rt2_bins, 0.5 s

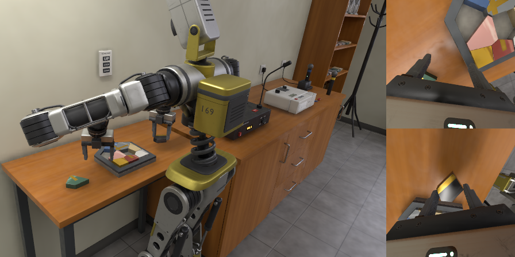R 294 -136 878, 0 0 -100, -94 -34 0, 57. L 340 178 872, 14 -14 -98, -73 -69 -1, 87. Base. Camera -509 835 1502, 50 -76 -41, -80 -58 11

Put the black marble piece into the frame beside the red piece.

0 133 151 128 128 128 202 147 126 168 128 142 141 56 54 128 128 128
